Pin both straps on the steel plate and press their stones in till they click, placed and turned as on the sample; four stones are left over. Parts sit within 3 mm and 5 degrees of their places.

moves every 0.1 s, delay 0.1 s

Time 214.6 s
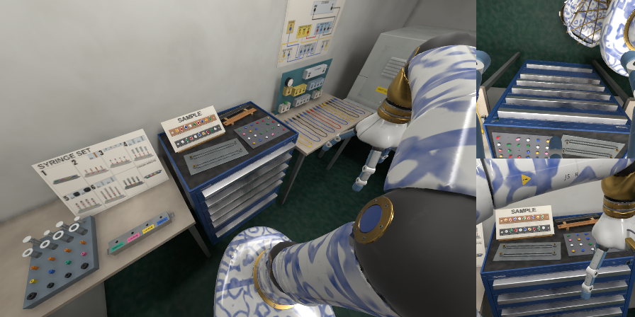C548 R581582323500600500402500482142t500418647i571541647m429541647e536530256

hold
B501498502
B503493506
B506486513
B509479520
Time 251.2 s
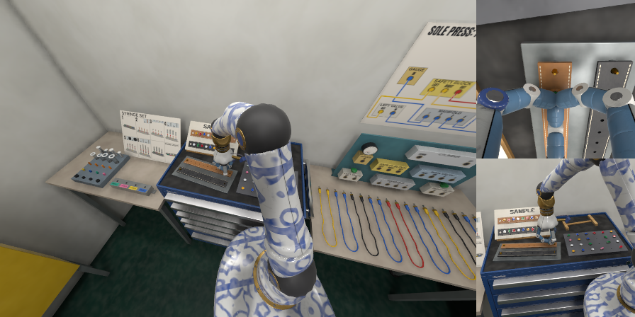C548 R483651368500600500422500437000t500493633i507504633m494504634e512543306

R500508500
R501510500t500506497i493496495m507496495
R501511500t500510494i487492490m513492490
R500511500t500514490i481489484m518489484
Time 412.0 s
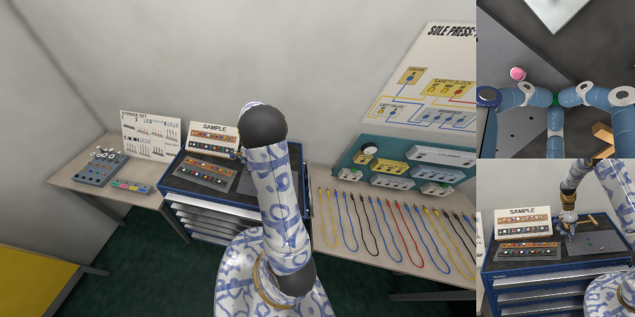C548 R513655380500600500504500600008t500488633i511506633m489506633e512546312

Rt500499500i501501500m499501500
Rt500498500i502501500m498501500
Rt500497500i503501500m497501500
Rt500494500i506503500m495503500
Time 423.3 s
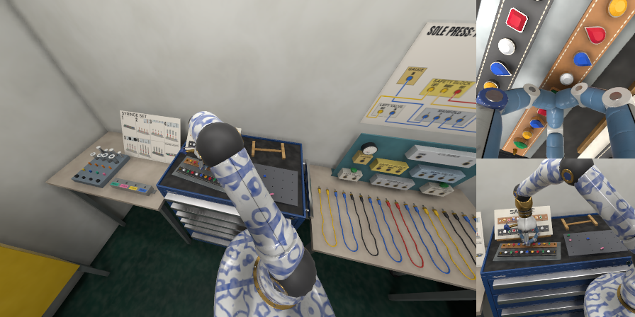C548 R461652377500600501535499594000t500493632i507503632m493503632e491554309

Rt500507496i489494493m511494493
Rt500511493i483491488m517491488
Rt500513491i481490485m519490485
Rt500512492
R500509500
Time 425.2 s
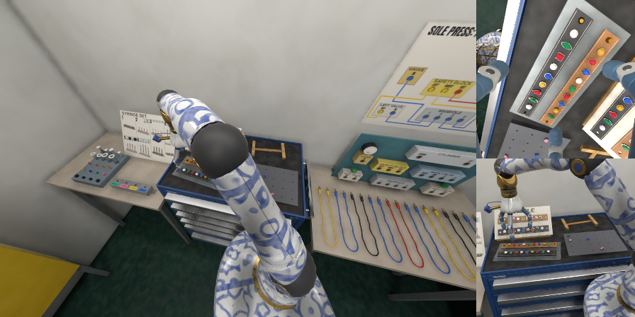C548 R446621362500600501534499594110t500437647i554532647m446531646e493546297

R496494496499500500500
hold
hold
R500500500
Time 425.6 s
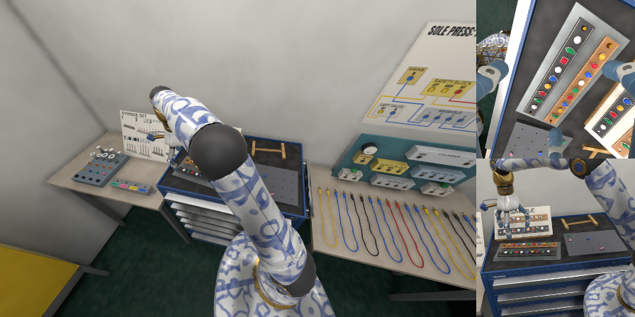C548 R444619361500600500535500594110t500437647i554532647m446531646e493546296

hold
hold
hold
hold
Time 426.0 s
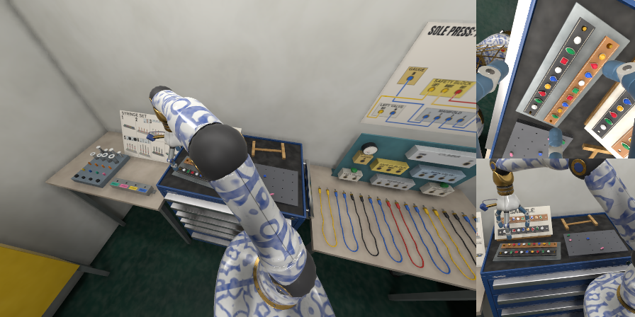C548 R444619361500600500535500594110t500437647i554532647m446531646e493546296

hold
hold
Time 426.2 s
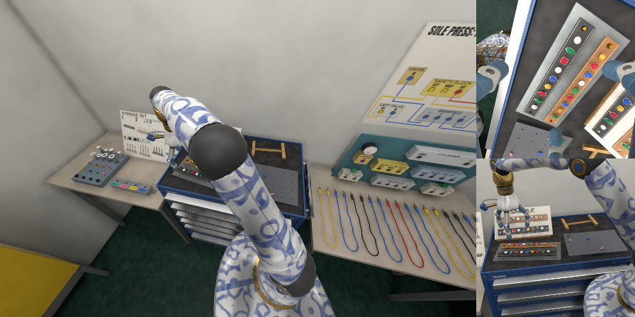C548 R444619361500600500535500594110t500437647i554532647m446531646e493546296

hold
hold
hold
R500500500
done
